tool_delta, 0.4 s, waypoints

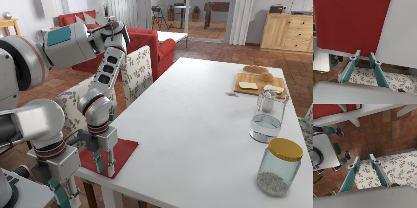R -242 503 361, -1 100 0, 92 0 -38, 36. L -184 567 532, 0 100 0, 92 0 -40, 34. Camera 1341, 0 49 87, 100 1 0

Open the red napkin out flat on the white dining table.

R500500500 L503494503500500500500
